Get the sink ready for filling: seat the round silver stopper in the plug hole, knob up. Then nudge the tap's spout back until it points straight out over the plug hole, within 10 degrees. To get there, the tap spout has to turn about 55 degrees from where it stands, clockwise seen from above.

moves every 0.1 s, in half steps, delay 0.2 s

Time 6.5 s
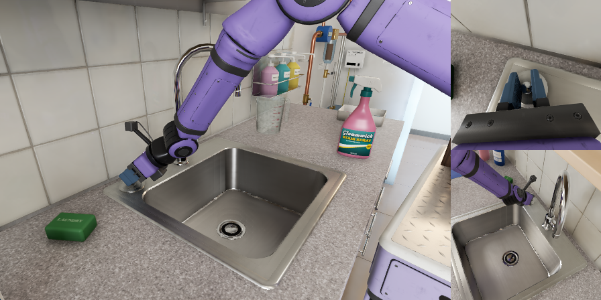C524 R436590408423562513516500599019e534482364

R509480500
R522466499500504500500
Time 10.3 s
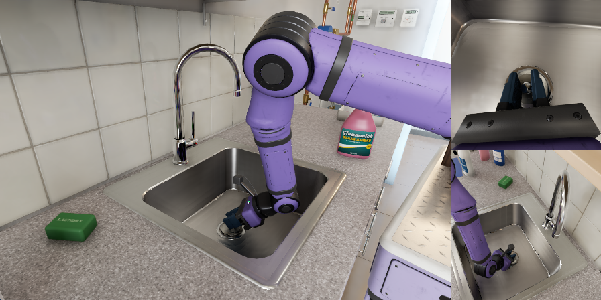C524 R504633417424561522528500596019e524508366

R500504500500500500540
R500500500500500500540
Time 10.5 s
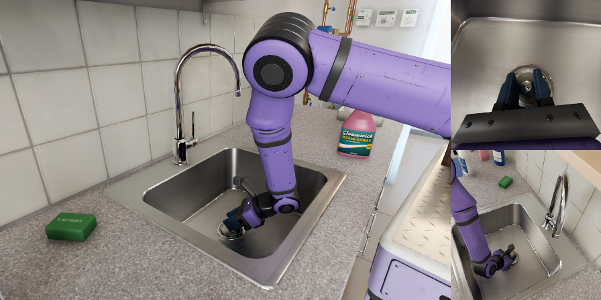C524 R505634417425562521527500596037e524509366

R501498498500500500535
R503494499
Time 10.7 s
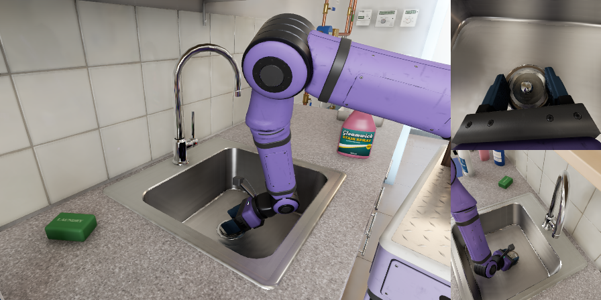C524 R504634417425562522528500596059e524509366

R503482499499498502500
R504466502e510470507
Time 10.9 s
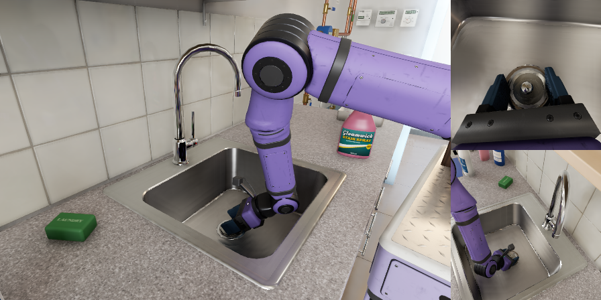C524 R504634417425562522528499596059e523509365

R509444510499496502500
R512424516501492503500
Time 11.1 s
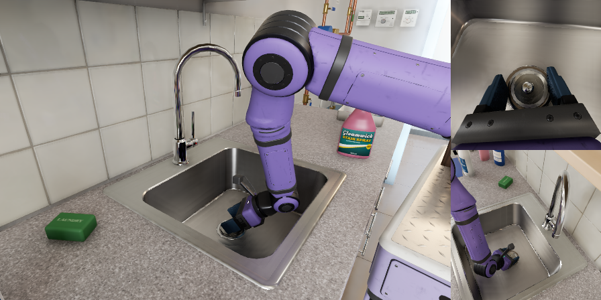C524 R504631417424562521527500596075e524508365

R519410526501492503500
R524406535501492503500e539422520
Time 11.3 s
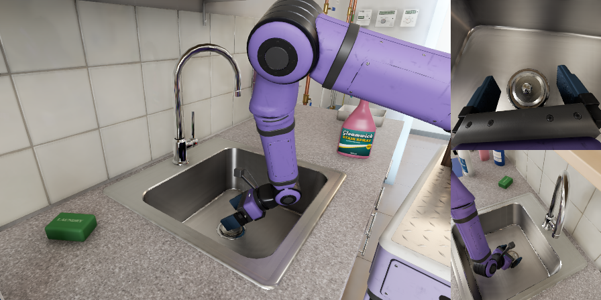C524 R505627418424561520526500597094e526503366

R528402545500492504500
R530406546500492504500
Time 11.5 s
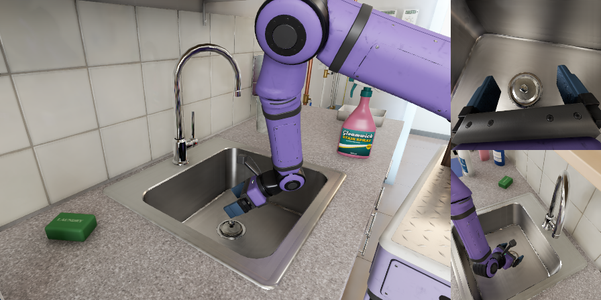C524 R507618420423561518523500597094e529495366

R532406551501492503500
R529408552499492502500
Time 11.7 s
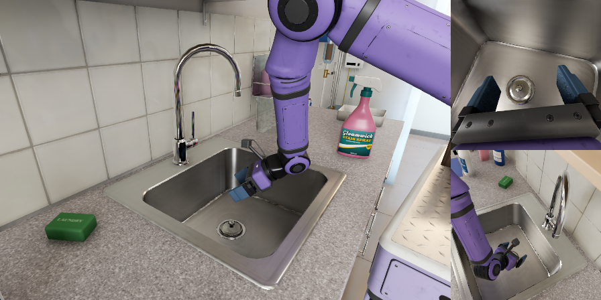C524 R510605426421559516519500598094e534486369

R528410554499492502500
R527410553501492503500
